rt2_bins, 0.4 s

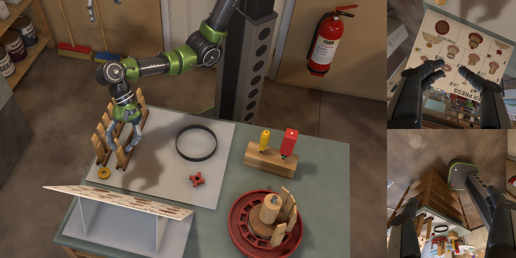R 389 -379 230, -19 25 -95, -96 -27 12, 126, tips 0 -75 146, 12 74 147, -12 74 147. L 644 350 252, 48 36 -80, -79 57 -22, 26, tips 0 22 146, 12 -21 147, -12 -21 147. Base. Camera 802 1046 1233, -32 -51 -80, -85 52 0

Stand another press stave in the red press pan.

0 128 127 128 128 128 128 0 128 128 128 128 128 128 128 128 128 123 73 98 146 146 104 203 128 128 128 128 128 128 128 128 128 128 128 128
